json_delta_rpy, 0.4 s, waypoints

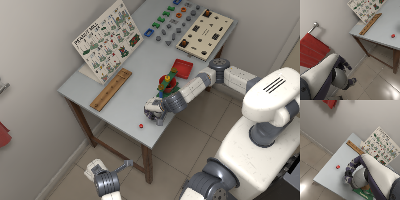R 473 58 150, 0 0 -100, 97 23 0, 13, tips 15 31 123, 24 60 125, 5 60 125, -10 43 56, -22 42 51. L 421 402 187, 0 0 -100, -99 11 0, 16, tips 15 -25 125, 15 -69 126, 6 -43 74, -10 -40 66, -21 -39 59. Base. Camera 45 480 1268, 38 -36 -85, -71 -70 -2

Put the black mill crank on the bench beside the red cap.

{"right": {"position": {"x": -18.7, "y": 40.1, "z": -89.2}, "rotation": {"roll": 0.4, "pitch": -0.2, "yaw": -1.3}, "grip": 0.01, "thumb": {"thumb_x": 0.0, "thumb_y": 10.0, "thumb_z": -3.0}, "index": {"index_x": -1.1, "index_y": -5.0, "index_z": -1.5}, "middle": {"middle_x": -0.1, "middle_y": -4.5, "middle_z": -1.9}, "ring": {"ring_x": -0.1, "ring_y": 0.3, "ring_z": -0.2}, "little": {"little_x": 0.7, "little_y": -0.8, "little_z": 0.7}}, "left": {"position": {"x": -0.3, "y": 0.1, "z": -0.3}, "grip": 0.16, "thumb": {"thumb_x": 0.0, "thumb_y": 0.1, "thumb_z": 0.0}, "index": {"index_x": -0.1, "index_y": 0.3, "index_z": 0.0}, "middle": {"middle_x": -0.1, "middle_y": -0.3, "middle_z": 0.0}, "ring": {"ring_x": -0.1, "ring_y": -0.8, "ring_z": -0.7}, "little": {"little_x": 0.2, "little_y": 0.0, "little_z": 0.0}}, "base": {"forward": 0.0, "left": 0.1, "turn_left": 0.0}}
